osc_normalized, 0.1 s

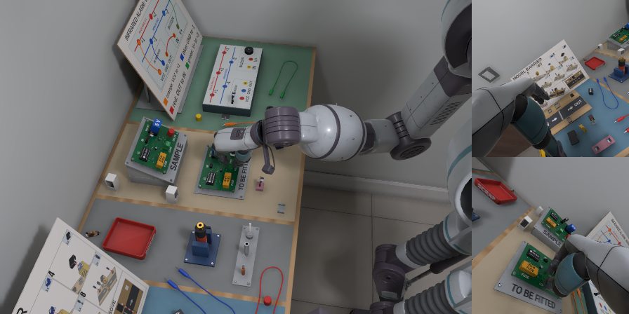R 581 -111 43, 8 -23 -97, 99 -7 10, 0, tips 23 44 153, 25 70 155, 9 56 79. L 433 517 258, 0 0 -100, -100 0 0, 119, tips 21 13 152, 30 -130 154, 6 -130 154. Base. Camera 365 715 1091, 15 -62 -77, -97 -23 0

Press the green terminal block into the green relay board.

[0.000, 0.000, 0.000, 0.000, 0.000, 0.000, 0.99, 0.000, 0.000, 0.000, 0.000, 0.000, 0.000, 0.000, 0.000, 0.000, 0.000, 0.000, 0.000, 0.000, 0.000, 0.000, -1.00, 0.000, 0.000, 0.000, 0.000, 0.000, 0.000, 0.000, 0.000, 0.000, 0.000, 0.000, 0.000]
